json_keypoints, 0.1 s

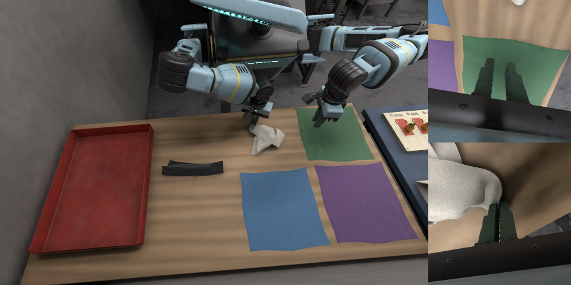R 342 -22 864, 0 0 -100, -44 -90 0, 4. L 453 170 989, 1 -1 -100, -99 17 -1, 18. Base. Camera 863 -209 1597, -51 0 -86, 7 100 -4
{"right": {"points": [342.1, -22.7, 984.2, 347.6, -11.5, 864.3, 337.1, -33.0, 864.2]}, "left": {"points": [451.5, 170.9, 1108.9, 434.2, 173.3, 988.7, 471.4, 166.9, 989.1]}, "base": [0.0, 0.0, 0.000]}

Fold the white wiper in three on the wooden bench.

{"right": {"points": [342.0, -22.8, 982.3, 347.8, -11.1, 862.3, 336.7, -33.8, 862.2]}, "left": {"points": [451.7, 170.9, 1108.8, 434.3, 173.3, 988.6, 471.5, 166.9, 989.1]}, "base": [0.0, -0.1, 0.000]}
